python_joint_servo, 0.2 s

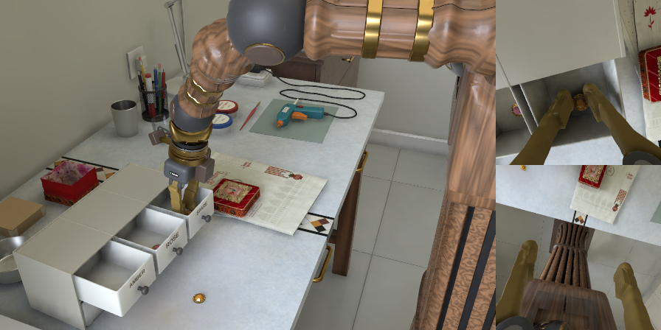R joints 130 10 73 102 127 76 -99, 364 18 426, 0 0 -100, 0 -100 0, 100. L joints 97 15 39 73 106 39 -133, 570 166 97, 17 -2 -99, -7 -100 1, 16. Torso joints 484. Camera 183 813 647, 32 -79 -53, -93 -37 0
right.servo_j([2.274, 0.176, 1.283, 1.777, 2.221, 1.333, -1.723])
right.gripper.move(0.100)
left.servo_j([1.691, 0.270, 0.680, 1.278, 1.855, 0.677, -2.314])
left.gripper.move(0.016)
torso.move(0.484)

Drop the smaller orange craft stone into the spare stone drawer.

left.servo_j([1.686, 0.267, 0.676, 1.275, 1.848, 0.668, -2.308])
left.gripper.move(0.013)
